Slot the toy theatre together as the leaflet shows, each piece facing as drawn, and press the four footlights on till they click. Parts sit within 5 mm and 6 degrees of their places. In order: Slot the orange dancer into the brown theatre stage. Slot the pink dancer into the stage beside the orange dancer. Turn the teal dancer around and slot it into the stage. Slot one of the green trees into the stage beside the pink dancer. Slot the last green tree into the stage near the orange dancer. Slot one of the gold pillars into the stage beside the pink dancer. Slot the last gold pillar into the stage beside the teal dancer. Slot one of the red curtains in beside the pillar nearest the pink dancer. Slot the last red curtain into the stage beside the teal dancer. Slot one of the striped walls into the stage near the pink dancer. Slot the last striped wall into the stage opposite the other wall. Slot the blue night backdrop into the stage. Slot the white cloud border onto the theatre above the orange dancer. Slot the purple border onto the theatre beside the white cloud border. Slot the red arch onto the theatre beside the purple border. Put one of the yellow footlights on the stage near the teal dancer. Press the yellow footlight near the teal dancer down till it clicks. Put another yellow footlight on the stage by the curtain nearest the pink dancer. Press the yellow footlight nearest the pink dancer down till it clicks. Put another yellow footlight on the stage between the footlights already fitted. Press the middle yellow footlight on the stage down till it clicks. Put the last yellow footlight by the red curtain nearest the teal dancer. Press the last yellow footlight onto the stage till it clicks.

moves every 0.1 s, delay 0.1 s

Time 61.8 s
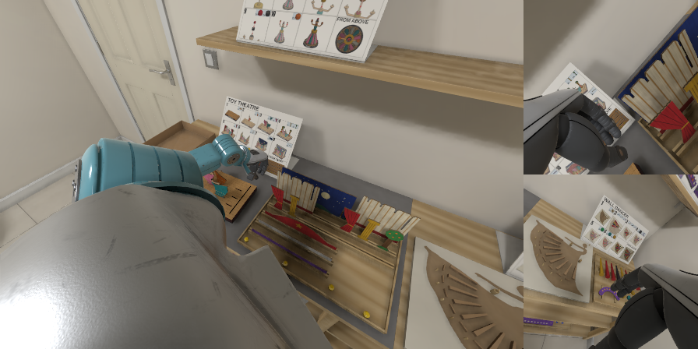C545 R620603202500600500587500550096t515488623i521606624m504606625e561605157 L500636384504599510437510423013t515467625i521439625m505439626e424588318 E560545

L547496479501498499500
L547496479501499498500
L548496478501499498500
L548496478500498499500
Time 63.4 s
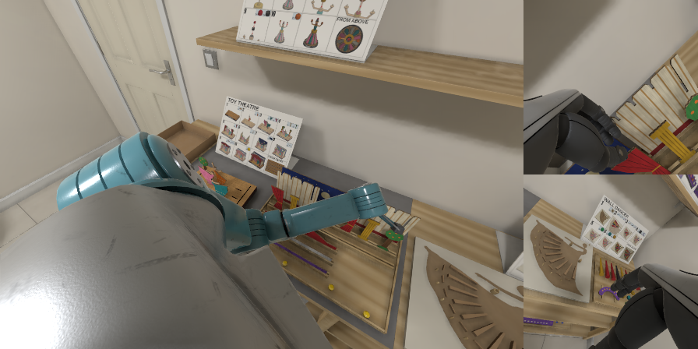C545 R620603202500600500587500550096t515488623i521606624m504606625e561605157 L582636347509598515446518418013t515467625i521439625m505439626e493606311 E560545

L545507479e541479500
L543506481501499499500e540481488
L535504484501499498500e533484484
L525503488e524488487
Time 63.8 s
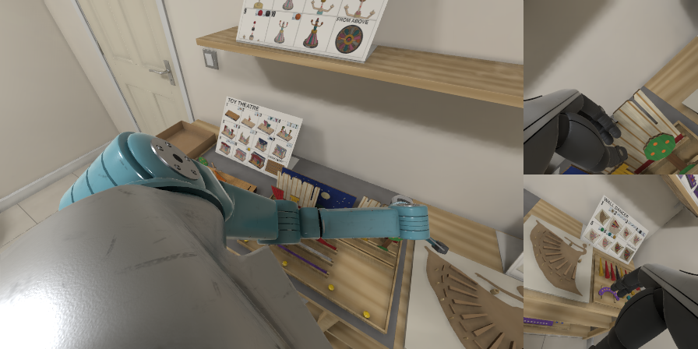C545 R620603202500600500587500550096t515488623i521606624m504606625e561605157 L602639338510598518449520417013t515467625i521439625m505439626e511598310 E560545

L513502494
hold
hold
L499500500
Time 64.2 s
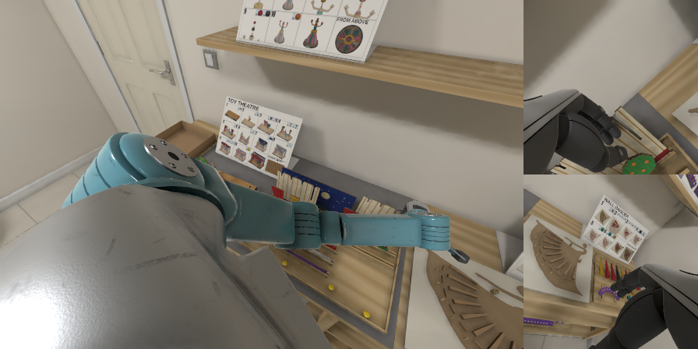C545 R620603202500600500587500550096t515488623i521606624m504606625e561605157 L609640335511598518449521417013t515467625i521439625m505439626e517594307 E560545

L499501499
L497505496
L495510492
L496517493
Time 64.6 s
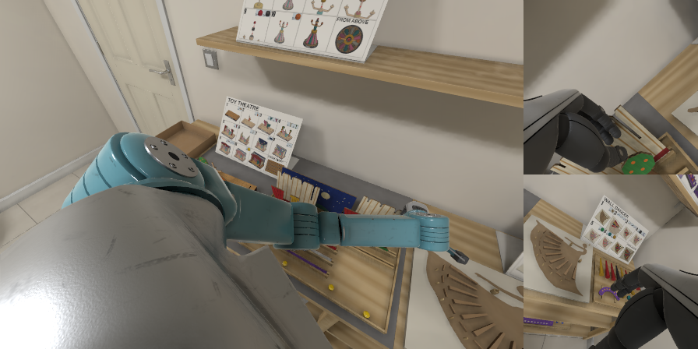C545 R620603202500600500587500550096t515488623i521606624m504606625e561605157 L608641334511598518449521417013t515467625i521439625m505439626e516595306 E560545

L499521496
L499521499
L500516500t500497500i500502500m500504500
L500509500498501501500t500494500i500505500m500506500
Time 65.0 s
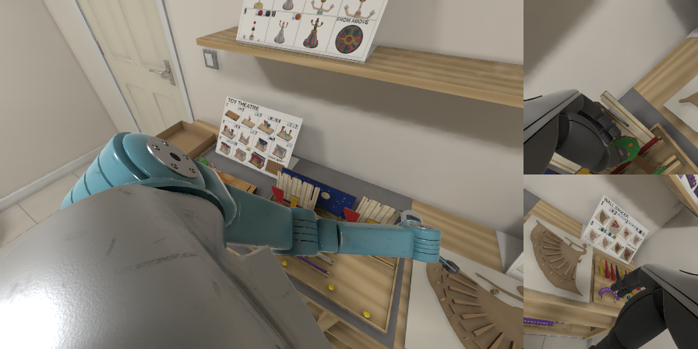C545 R620603202500600500587500550096t515488623i521606624m504606625e561605157 L607649332511598518449521417013t515467625i521439625m505439626e516596304 E560545

L501503500496500502500m500506499
L501500501496500503500t500495500i500505500m500506499
L500499501496500503500t500495500i500505500m500506500
L500499501495500502500t500499500i500505500m499500500
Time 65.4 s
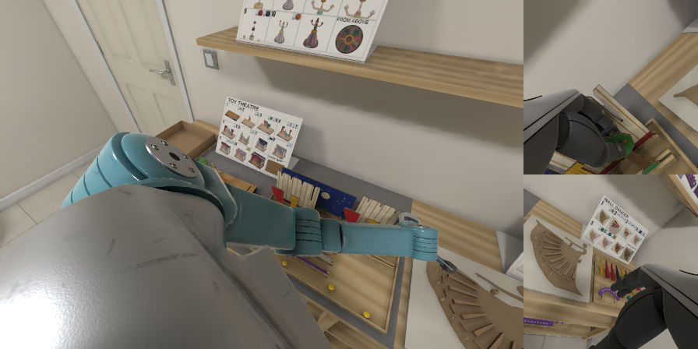C545 R620603202500600500587500550096t515488623i521606624m504606625e561605157 L607651332508599514448516416003t515462625i521444625m505444625e518595304 E560545

L500498501496500502500t500495498i500502499m500501499
L500492501498500502500t501488495i500506497m500503497
L500483500t502482493i499510495m500506497
L500474500t502482493i499511495m500507497
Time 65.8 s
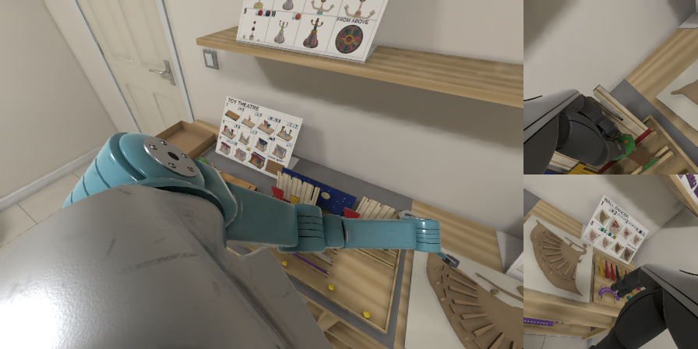C545 R620603202500600500587500550096t515488623i521606624m504606625e561605157 L607650332505600508448510415000t515461624i521446626m504445626e519594305 E560545

L500470500
L501462500i499511495
L500456500m501506497e502494510
L500453500
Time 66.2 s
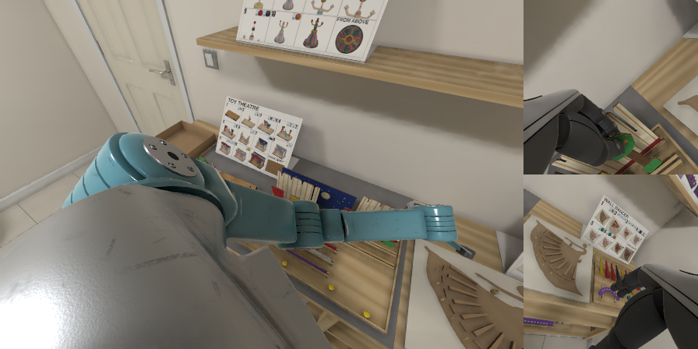C545 R620603202500600500587500550096t515488623i521606624m504606625e561605157 L607636332505600508448510415000t515460624i521446625m504446625e518593307 E560545

L500455500
L500463500
L500474500
L500485500
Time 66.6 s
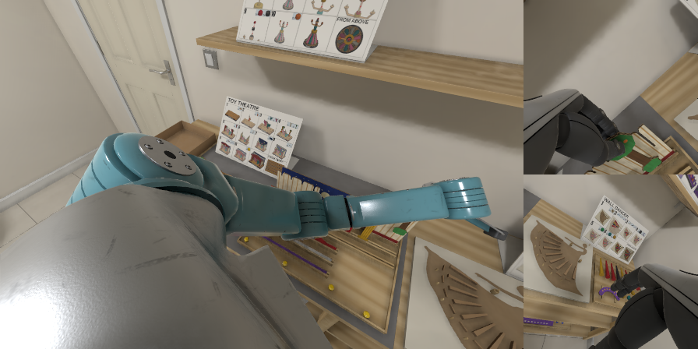C545 R620603202500600500587500550096t515488623i521606624m504606625e561605157 L607618333505600508448510415000t515460624i520446625m504446625e520590310 E560545

hold
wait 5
L500501501
hold
hold
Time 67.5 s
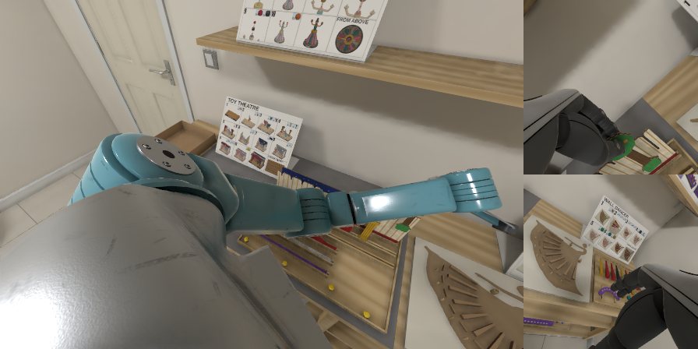C545 R620603202500600500587500550096t515488623i521606624m504606625e561605157 L607614333505600508448510415000t515460624i520446625m504446625e521589311 E560545

hold
L489496505
L476492512e482508515
L464492519e472508528
L457494523e465511527
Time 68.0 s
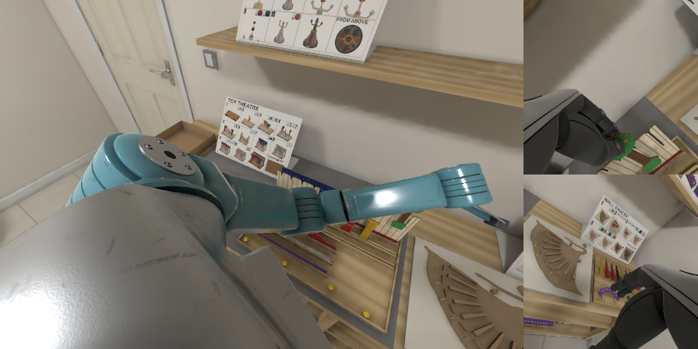C545 R620603202500600500587500550096t515488623i521606624m504606625e561605157 L602612335505600508448510415000t515460624i520446625m504446625e517591314 E560545

L452498524e461514520
L451500525e459513518
L451501526500500502500
L451503526
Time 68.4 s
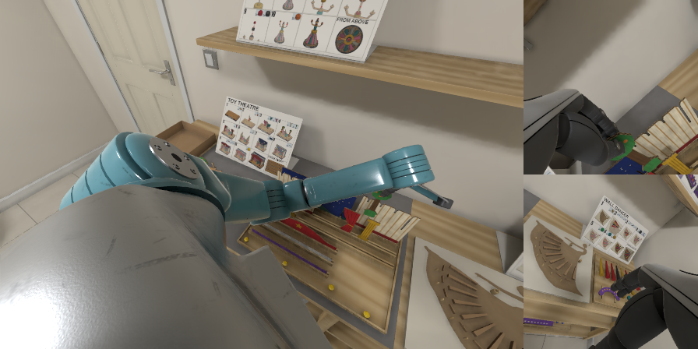C545 R620603202500600500587500550096t515488623i521606624m504606625e561605157 L582611345506599509448510415000t515460624i520446625m504446625e500596324 E560545

L451505525
L452508525500499501500
L453511525
L453513525
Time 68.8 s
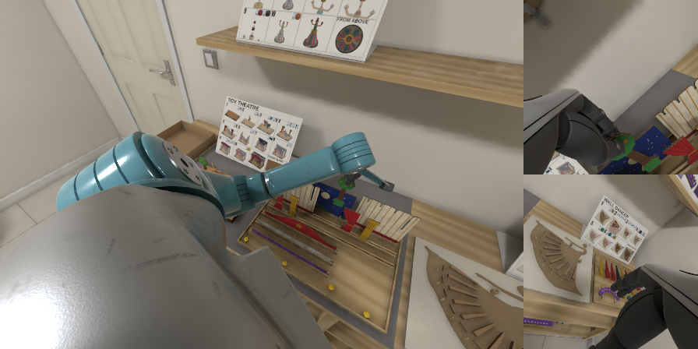C545 R620603202500600500587500550096t515488623i521606624m504606625e561605157 L561613356504600509448510415000t515460624i520446625m504446625e480599330 E560545

L452513524t501483494
L452512524500500501500e447489504
L453512525e449485502
L453513525500499501500
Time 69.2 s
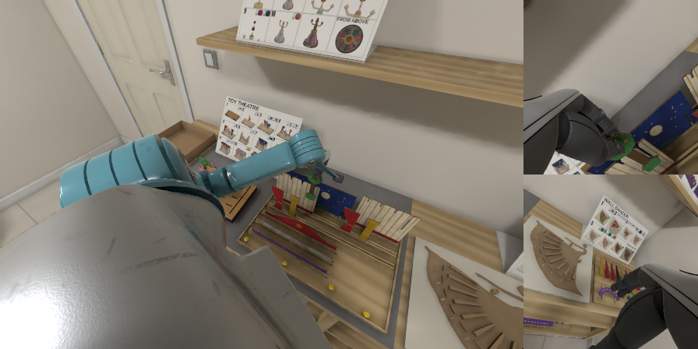C545 R620603202500600500587500550096t515488623i521606624m504606625e561605157 L541618367503600509448509415000t515460624i520446625m504446625e457596332 E560545

L453514524
L452513524
L452513525500500501500
L453513525
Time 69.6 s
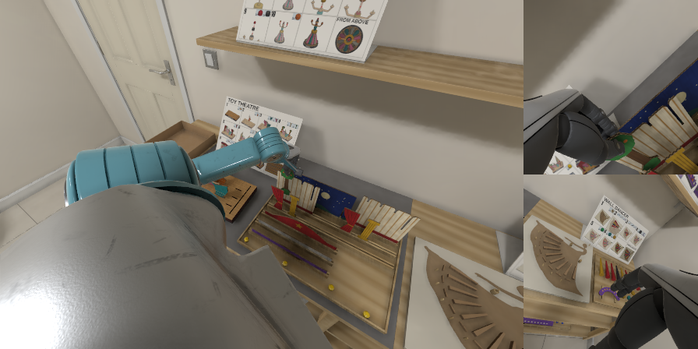C545 R620603202500600500587500550096t515488623i521606624m504606625e561605157 L520624378503600509448509415000t515460624i520446625m504446625e437590329 E560545

L453513525
L453513524501499501500
L452513524
L452513524
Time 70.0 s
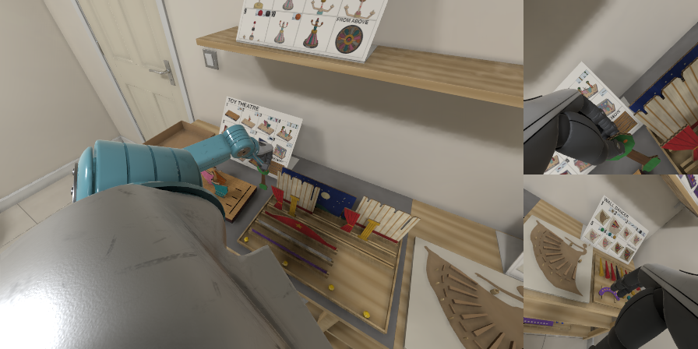C545 R620603202500600500587500550096t515488623i521606624m504606625e561605157 L499630389502600509448508415000t515460624i520446625m504446625e425584324 E560545

L453513524
L457513523
L470515516500500501500
L485516508
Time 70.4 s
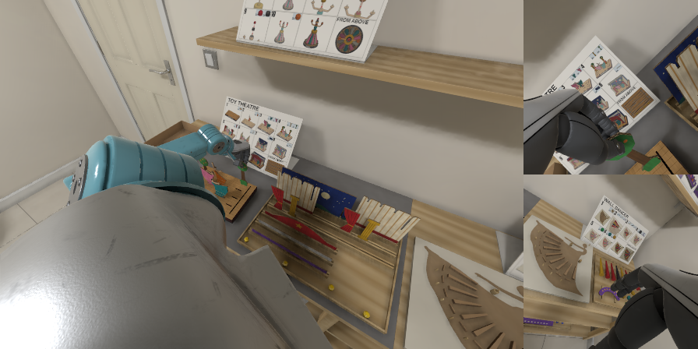C545 R620603202500600500587500550096t515488623i521606624m504606625e561605157 L479635399502600509449509415000t515460624i520446625m504446625e418579321 E560545

L495511502
L499504500
hold
hold
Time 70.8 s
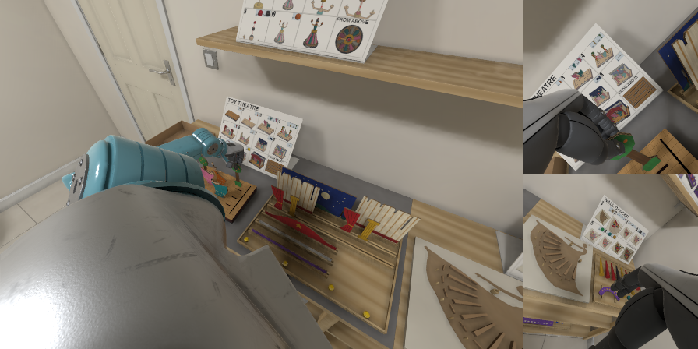C545 R620603202500600500587500550096t515488623i521606624m504606625e561605157 L475640401501600509448508415000t515460624i520446625m504446625e418579321 E560545

L500505498
L500510496
L499511496
L499510498
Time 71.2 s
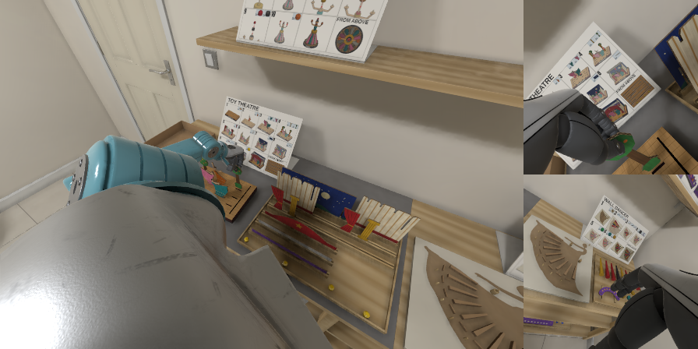C545 R620603202500600500587500550096t515488623i521606624m504606625e561605157 L475643400501600509448508415000t515460624i520446625m504446625e418580320 E560545

L500510500
L500511501t500484493i500511496m500507496
L500513502499500500500
L500513502498500500500
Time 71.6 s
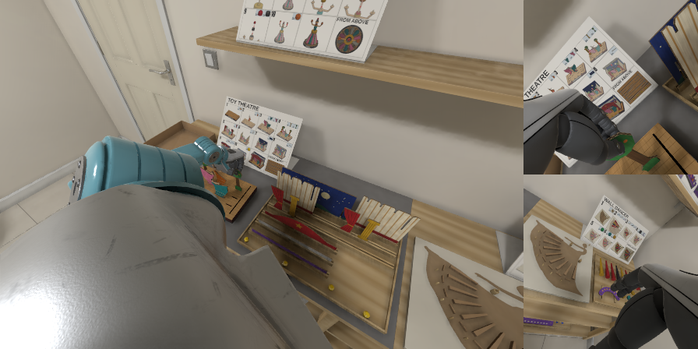C545 R620603202500600500587500550096t515488623i521606624m504606625e561605157 L475647400501600509449508415000t515460624i521446625m504446625e419582320 E560545

L500508501
L500503500
hold
hold
L500501500t500487496i499508497m500505498
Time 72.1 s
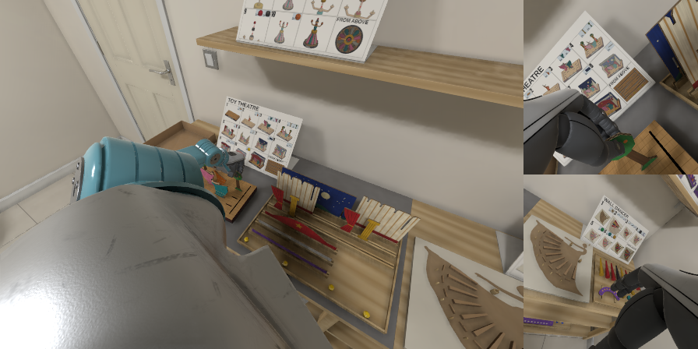C545 R620603202500600500587500550096t515488623i521606624m504606625e561605157 L475650400501600507449507415000t515460624i521446625m504446625e421583321 E560545

Lt500496499i500503499m500502499
Lt500501500i500499500m500499500
Lt500501500i500499500m500499500
L500500500t500502500i500498500m500498500
L500497500t500502500i500498500m500497500
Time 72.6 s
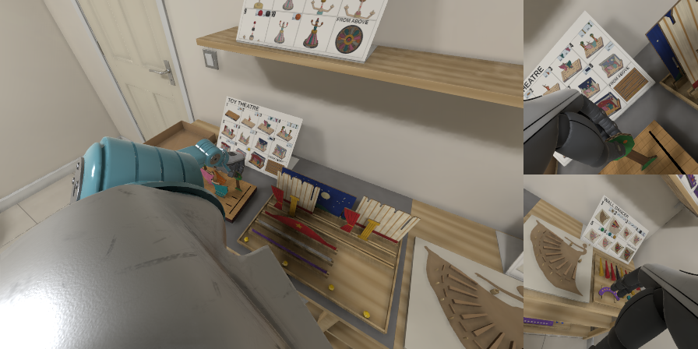C545 R620603202500600500587500550096t515488623i521606624m504606625e561605157 L475650400501600507449507415002t515462624i521445625m504445625e421583321 E560545

L500487500t500504500i500495500m500495500
L501478499t500504500
L509474495
L518476489501501499500
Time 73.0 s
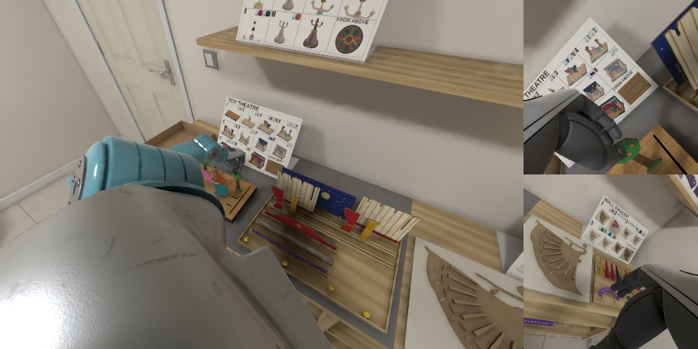C545 R620603202500600500587500550096t515488623i521606624m504606625e561605157 L476644400501600507449507414010t515466624i521440625m504440625e419581321 E560545

L530486481502501498500m500499500
L538496476502500498500
L543501474502500498500
L543502473502500497500
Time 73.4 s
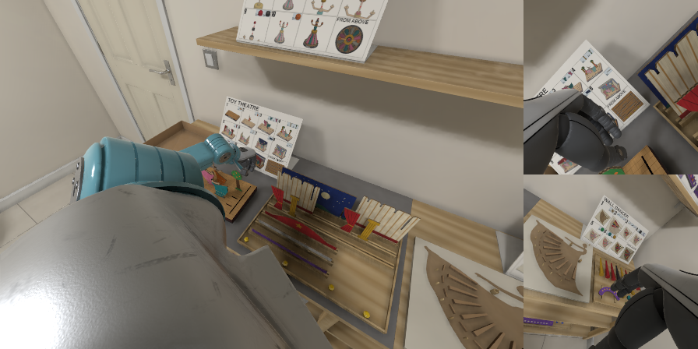C545 R620603202500600500587500550096t515488623i521606624m504606625e561605157 L489639391503599510448510415012t515467624i521440625m504439625e421585318 E560545

L543502473503500497500
L542502473503501498500e521522492
L542502473502501498500e523521493
L542502474502500497500e526521491
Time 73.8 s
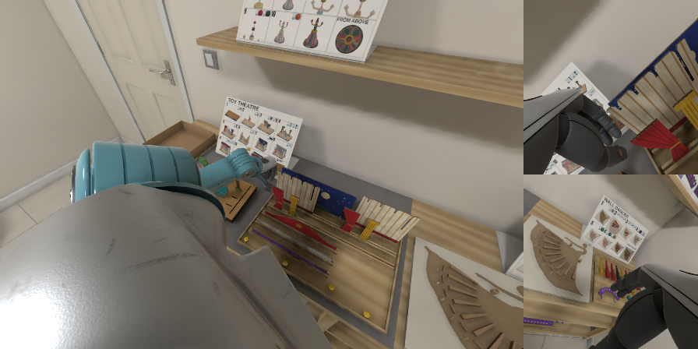C545 R620603202500600500587500550096t515488623i521606624m504606625e561605157 L508639380506599514448515416012t515467624i521440625m504439625e429595314 E560545

L541502474502500497500
L539502475502501498500
L531501480
L522501486501500499500
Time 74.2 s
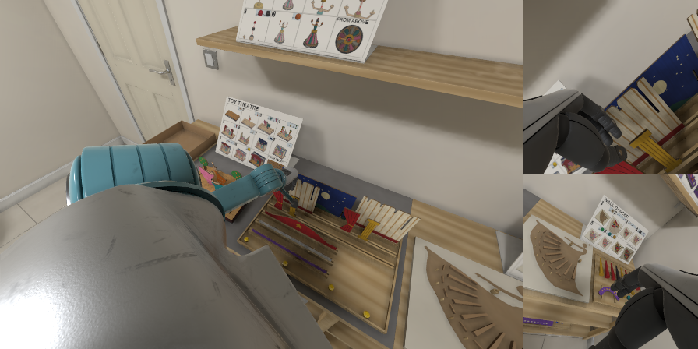C545 R620603202500600500587500550096t515488623i521606624m504606625e561605157 L525640369510598517449520416012t515467624i521440625m504439625e441604309 E560545

L512501493
hold
L500500500
hold
hold
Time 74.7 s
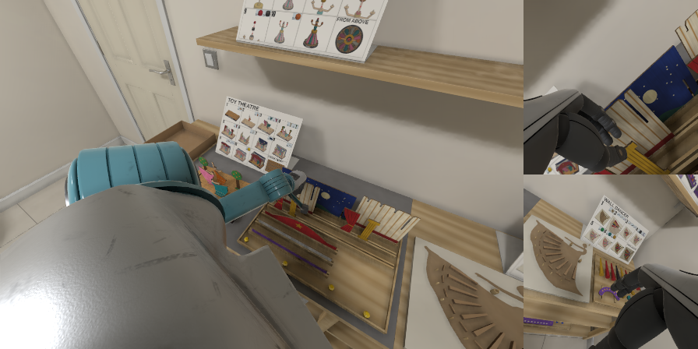C545 R620603202500600500587500550096t515488623i521606624m504606625e561605157 L530640366511598518449521417012t515467624i521440625m504439625e446607307 E560545

hold
L500508503
L501516505500501500500
L502519503
L501517501t500497500i500503500m500503500
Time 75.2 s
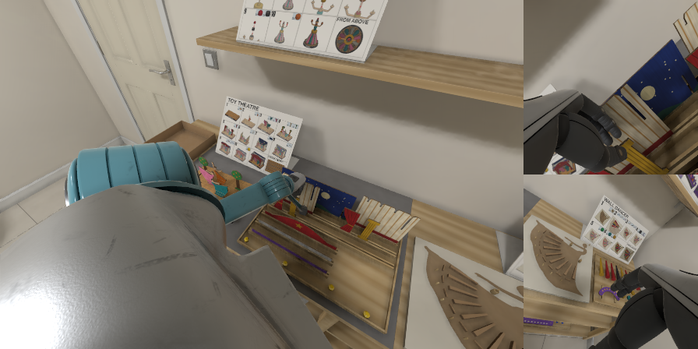C545 R620603202500600500587500550096t515488623i521606624m504606625e561605157 L530645368511598517448520417012t515467624i521440625m504439625e446607307 E560545

L500510500498500501500t500495500i500505500m500505500
L500503500497500502500t500495500i500505500
L500500501496500502500t500495500i500506500m500505500
L501500501496500503500t500495500i500506500m500505500
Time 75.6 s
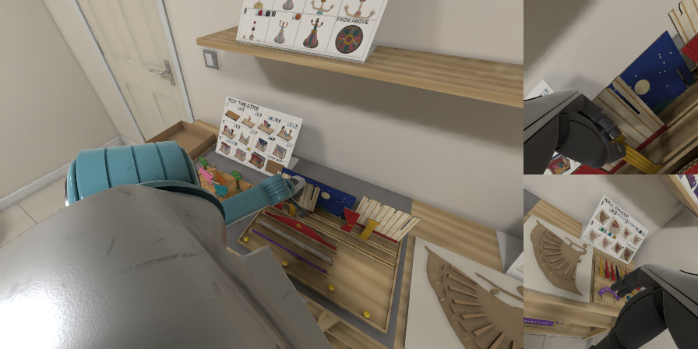C545 R620603202500600500587500550096t515488623i521606624m504606625e561605157 L530648368509599515448517416003t515462625i521444626m504444625e447608307 E560545

L501500501496500503500t500499500m500505500
L500499501496500502500t501495498i500504498m501501499
L500491501497500501500t501488495i499507496m501502498
L500482500t502480492i499510495m501504497
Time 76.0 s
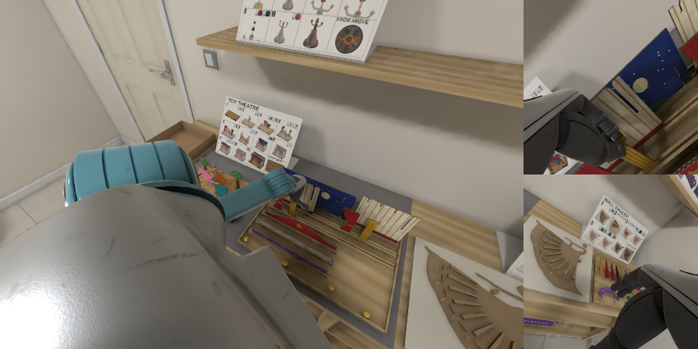C545 R620603202500600500587500550096t515488623i521606624m504606625e561605157 L530648368505599508447510416001t515462625i522447626m504446626e449607310 E560545

L500474500t502481492i499511495m500505497
L500469500t502482493i499512495
L500461500m500506497
L500455500
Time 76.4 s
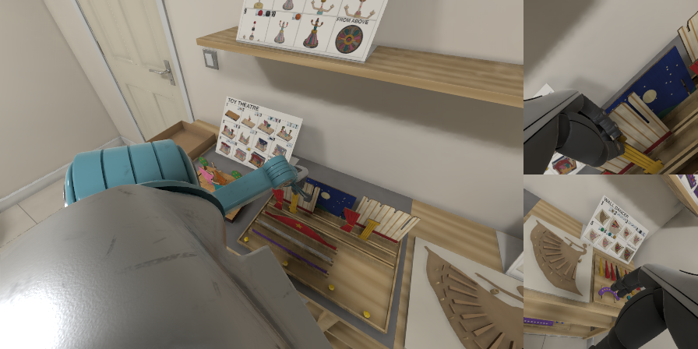C545 R620603202500600500587500550096t515488623i521606624m504606625e561605157 L530636368506599508447510416000t515460624i522447625m504445625e449606314 E560545

L500453500e506491521
L500455500
L500462500
L500472500
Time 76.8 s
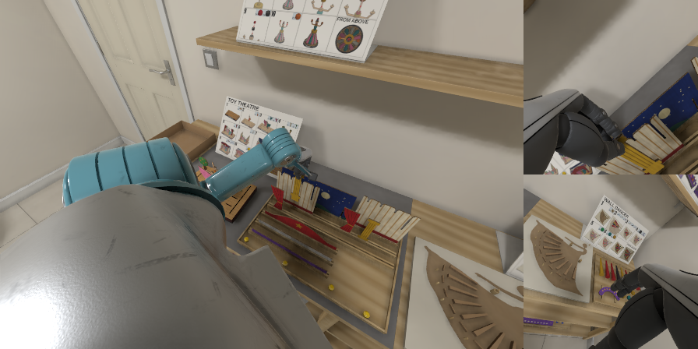C545 R620603202500600500587500550096t515488623i521606624m504606625e561605157 L530616368506599508447510416000t515460624i522447625m504446625e451602321 E560545

L500485500
hold
hold
hold
Le496494506
